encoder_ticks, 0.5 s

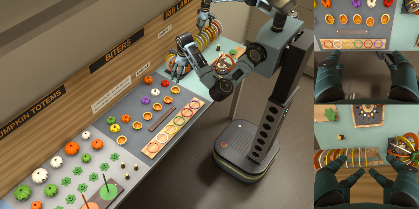R joints 98 16 -93 67 98 -92 -36, 551 -61 257, -1 0 -100, 5 100 0, 87, tips 19 -52 131, 19 51 131, -19 13 131, -19 -13 131. L joints -63 83 90 112 98 -115 107, 338 458 339, 0 0 -100, 0 -100 0, 112, tips 19 66 131, 19 -66 131, -19 -66 131, -19 66 131. Torso joints 739. Base. Camera -385 1499 1514, 44 -50 -75, -76 -64 -2
3161,2228,991,2813,3161,998,1639,87,19,-52,131,19,51,131,-19,13,131,-19,-13,131,1335,2994,3067,3327,3160,734,3269,112,19,66,131,19,-66,131,-19,-66,131,-19,66,131,739,0,0,2048

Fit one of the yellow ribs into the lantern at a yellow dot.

3052,2213,926,2783,3097,1123,1584,87,19,-52,131,19,51,131,-19,12,130,-19,-12,130,1336,2996,3068,3326,3162,731,3270,112,19,66,131,19,-66,131,-19,-66,131,-19,66,131,738,0,0,2048
